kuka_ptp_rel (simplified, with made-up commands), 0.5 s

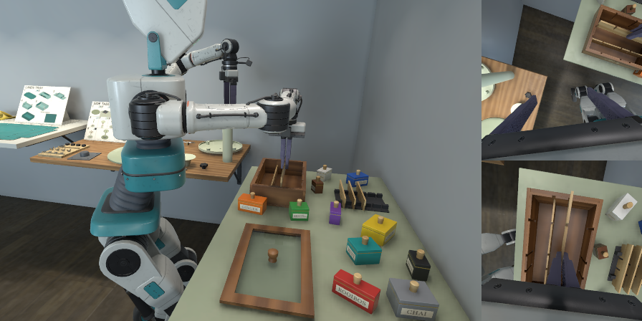R joints 90 7 -87 70 89 -91 -1, 515 9 102, 1 2 -100, 90 -44 0, 4. L joints 141 66 -114 113 -62 104 -134, 360 320 276, 0 0 -100, 0 -100 0, 128. Torso joints 320. Camera 98 -988 480, 22 92 -32, 97 -23 2

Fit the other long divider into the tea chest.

R: PTP_REL {A1 -1.51, A2 0.17, A3 -0.64, A4 0.07, A5 -1.13, A6 1.28, A7 -0.13}
R: GRIP(0.0)
